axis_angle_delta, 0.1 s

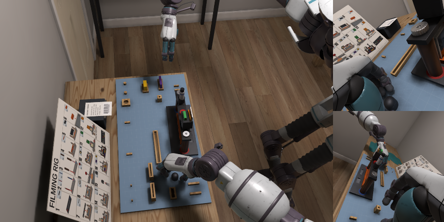R 665 -295 186, 7 20 -98, 29 93 21, 28, tips 21 33 153, 34 82 154, 9 83 154. L 707 216 38, 5 -3 -100, -86 51 -5, 41, tips 22 -28 153, 34 -89 155, 9 -90 154. Base. Camera 828 760 1167, -9 -60 -79, -99 13 1

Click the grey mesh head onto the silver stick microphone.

right position: 0.0 0.0 0.0; gripper: 2.9; thumb: 0.0 0.0 0.0; index: 0.0 0.0 0.0; middle: 0.0 0.0 0.0
left position: -0.1 0.0 -0.4; rotation: -0.37 -0.93 -0.02 0.1; gripper: 4.2; thumb: 0.0 0.1 0.0; index: 0.0 -0.1 0.0; middle: 0.0 0.1 0.0
base: 0.0 0.0 0.0
